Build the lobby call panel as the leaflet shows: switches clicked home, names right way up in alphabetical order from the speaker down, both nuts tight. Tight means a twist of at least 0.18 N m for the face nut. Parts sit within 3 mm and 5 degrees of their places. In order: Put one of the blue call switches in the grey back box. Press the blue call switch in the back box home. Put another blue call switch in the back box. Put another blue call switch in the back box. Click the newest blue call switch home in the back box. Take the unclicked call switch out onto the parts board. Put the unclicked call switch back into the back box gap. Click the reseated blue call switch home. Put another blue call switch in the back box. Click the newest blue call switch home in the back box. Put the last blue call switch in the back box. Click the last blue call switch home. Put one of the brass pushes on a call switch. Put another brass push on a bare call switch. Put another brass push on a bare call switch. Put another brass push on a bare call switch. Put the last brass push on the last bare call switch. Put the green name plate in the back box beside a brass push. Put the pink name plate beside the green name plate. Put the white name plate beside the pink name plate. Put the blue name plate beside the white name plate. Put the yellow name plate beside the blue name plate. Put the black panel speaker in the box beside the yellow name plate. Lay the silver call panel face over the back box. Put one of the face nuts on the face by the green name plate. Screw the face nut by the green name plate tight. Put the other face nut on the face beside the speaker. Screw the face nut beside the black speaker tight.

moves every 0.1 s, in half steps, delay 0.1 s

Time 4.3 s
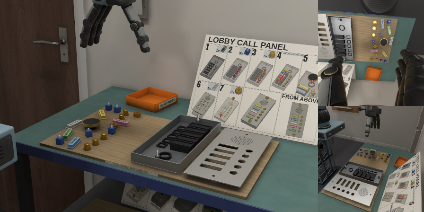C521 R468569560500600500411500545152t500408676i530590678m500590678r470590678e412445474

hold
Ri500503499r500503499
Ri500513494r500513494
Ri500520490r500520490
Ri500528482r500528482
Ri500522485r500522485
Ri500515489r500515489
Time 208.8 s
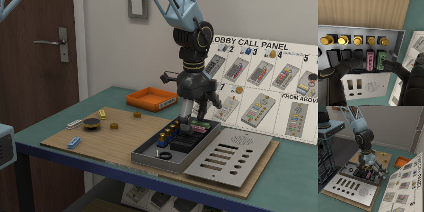C521 R525628550506599511546487588059t500459666i530624658m500542667r470623659e462476488

Rt500501496m500512506
Rt500502495i500502498r500503497
Rt500501499
Rt500499502m500511505
R498518502
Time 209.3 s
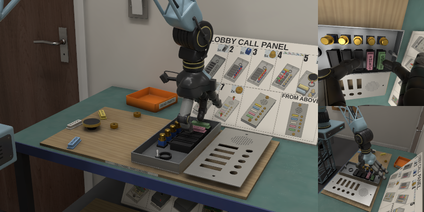C521 R525628550506599512546486588060t500459664i530623659m500542670r470623659e462475488

R498512502t500499503m500511505
R490500503
R477482507492500503500t500500501m500507503
R453462512494502499500m500492497
R427458517494502497500m500489495
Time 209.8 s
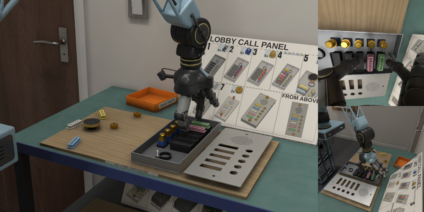C521 R521625551505599509546489588071t500457667i530623659m500552674r470622659e460474489

R406470521494502497500
R394486522493502495500m500495497
R386494523493502495500m500498499
R382498526491504495500
R384500526492504497500
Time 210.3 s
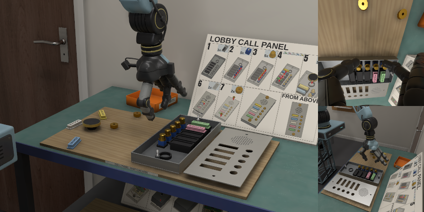C521 R494620558510599504548492587059t500458667i530623659m500541669r470622659e440464496

R386500525494502497500
R390500525493502495500
R390500525493502495500
R388502525494502497500
R388504523492502497500
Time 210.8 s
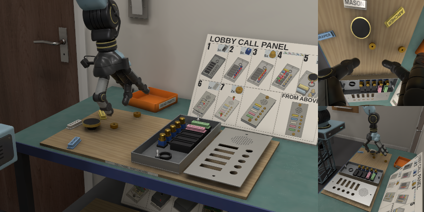C521 R464620565515599498550494586060t500458667i530623659m500541669r470622659e420459505

R390508523491504495500e441502529
R398520522e450508534
R414532518496502496500e457516541
R435540516496502498500e467522544
R455538511e476522537
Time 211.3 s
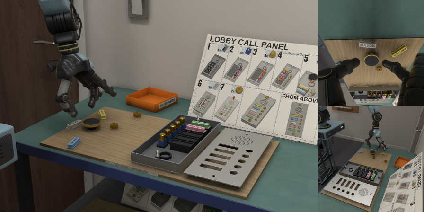C521 R437625572518598492552497585060t500458667i530623659m500541669r470622659e404460514

R474528505498500500500e489516525
R488516501
hold
R500502500
hold
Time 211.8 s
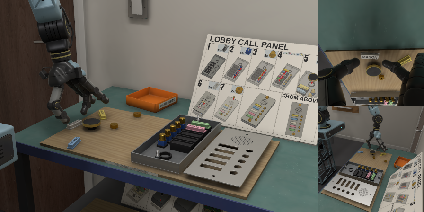C521 R432630573518598490553499585060t500458667i530623659m500541669r470622659e401464521

hold
R498502500
R498506498
R498514498
R498518498
R498520498
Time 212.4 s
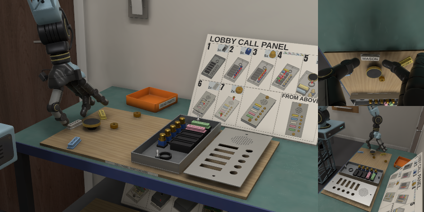C521 R432632573518598490552499585060t500458667i530623659m500541669r470622659e401465522

R498518500
R500514500
hold
R502504500
hold
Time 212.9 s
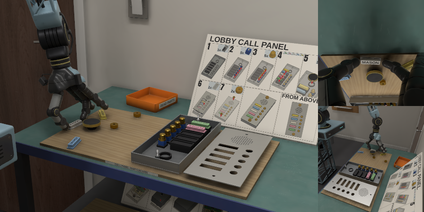C521 R431636573518598490552499585059t500458667i530623659m500541669r470622659e401467525

hold
R502506498t500503496i500502498m500496495r500502498
R502510498t500504493m500495492
Rt500504494m500495493
Rt500504495m500497495
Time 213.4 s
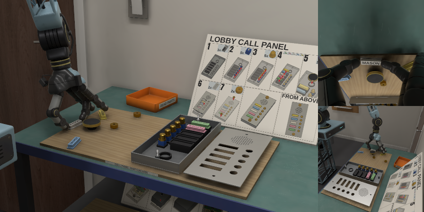C521 R432637572518598490553499585053t500460662i530622659m500536663r470622660e401468525

Rt500502498m500500499
Rt500499505i500502498m500497500r500502498
R500498500500490500500t500500506i500498502m500493499r500499501
R500496500500478500500i500493505r500494505
R500494500500464500500t500504500i500491507m500493497r500492506
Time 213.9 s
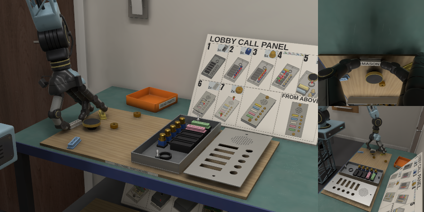C521 R432637573519598491548499588050t500460663i530620661m500534661r470620661e401468525

R502498500500450500500t500505497i500492506r500491507
R504500500502442500500t500506496i500496503r500493505
R502500500502442500500t500505495r500494504
R502498500500442500500i500503498m500496499r500499500
R502500500500444500500i500504497m500495499r500501499
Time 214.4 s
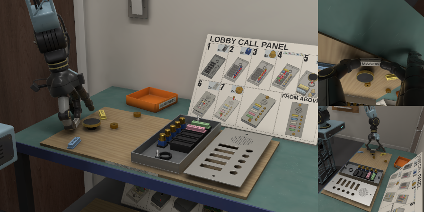C521 R432636573520598502500498600049t500461662i530609670m500534661r470609670e403465522

R502502500500454500500i500504497r500499500
R502502498500466500500t500505498i500502499m500492498r500496502
R500502500500482500500i500500499r500494504
R500500500i500499500r500492504
Rt500503499i500498501m500496499
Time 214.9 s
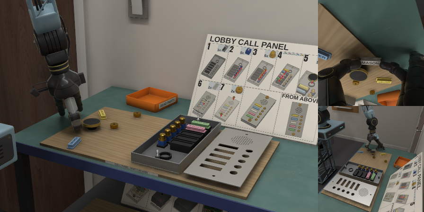C521 R432637573519598508468499595046t500463659i530611668m500532661r470606671e407464519

Rt500502500i500495503m500498500r500498500
Rt500501500i500497502r500503499
R500500500t500501500i500499500m500499500r500502499
R500496498t500500501i500503498m500501500
R500490498t500499501
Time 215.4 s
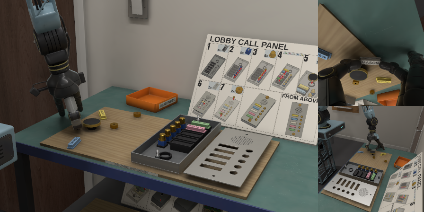C521 R432636573519598508468499595045t500463659i530607670m500531660r470603672e407464519

R500484500t500499502m500502500
R500480500t500495506i500507495m500506504r500509495
R500480500t500493510i500511492m500508509r500514491
R500488500t500495507i500512491m500507508r500515490
Rt500497503i500509493r500514490
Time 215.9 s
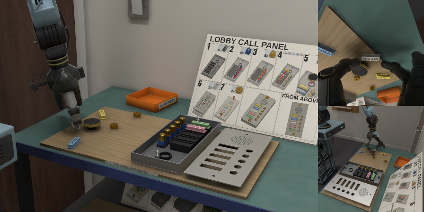C521 R432632573519598508469498595057t500458667i530616664m500539666r470611667e407462515

Rt500500499i500506495r500510492
Rt500499499r500506495
R500498498t500503496m500498497r500502498
R500494500500504500500t500510489m500495492
R500490500502510502500t500514490i500501499m500492492
